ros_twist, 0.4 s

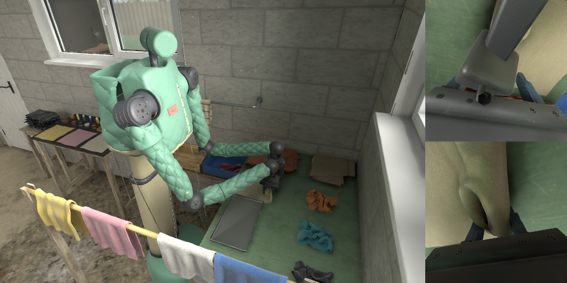R 614 197 817, 0 0 -100, 100 0 0, 43. L 615 331 864, 0 0 -100, -100 0 0, 85. Base. Camera 836 -1029 1974, -37 77 -53, 92 40 -6

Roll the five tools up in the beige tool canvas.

right_twist: {linear: {x: 0.000, y: 0.000, z: 0.000}, angular: {x: 0.00, y: 0.00, z: 0.00}}
right_gripper: {position: 0.041}
left_twist: {linear: {x: -0.002, y: -0.022, z: 0.000}, angular: {x: 0.00, y: 0.00, z: 0.00}}
left_gripper: {position: 0.085}
cmd_vel: {linear: {x: 0.000, y: 0.000}, angular: {z: 0.000}}
